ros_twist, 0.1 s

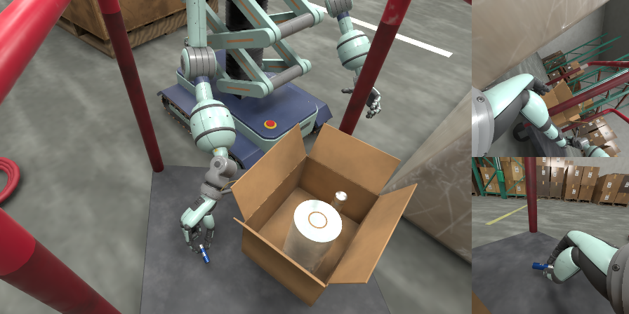R 482 -588 208, 47 -24 -85, -23 -96 14, 3, tips 16 34 123, 16 59 124, 6 45 62, -10 43 55. L 466 106 338, -11 -98 17, -99 11 3, 96, tips 15 12 123, 21 -106 124, 4 -106 125, -13 -107 122. Camera 777 -740 935, -49 45 -75, 66 75 1

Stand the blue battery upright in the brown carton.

right_twist: {linear: {x: -0.049, y: 0.038, z: 0.026}, angular: {x: -0.35, y: 0.74, z: 0.61}}
right_gripper: {position: 0.000}
right_thumb: {thumb_x: 0.001, thumb_y: 0.024, thumb_z: -0.003}
right_index: {index_x: 0.003, index_y: -0.014, index_z: -0.006}
right_middle: {middle_x: 0.000, middle_y: 0.000, middle_z: 0.000}
right_ring: {ring_x: 0.000, ring_y: 0.000, ring_z: 0.000}
left_twist: {linear: {x: 0.000, y: 0.000, z: 0.000}, angular: {x: 0.00, y: 0.00, z: 0.00}}
left_gripper: {position: 0.096}
left_thumb: {thumb_x: 0.000, thumb_y: 0.000, thumb_z: 0.000}
left_index: {index_x: 0.000, index_y: 0.000, index_z: 0.000}
left_middle: {middle_x: 0.000, middle_y: 0.000, middle_z: 0.000}
left_ring: {ring_x: 0.000, ring_y: 0.000, ring_z: 0.000}
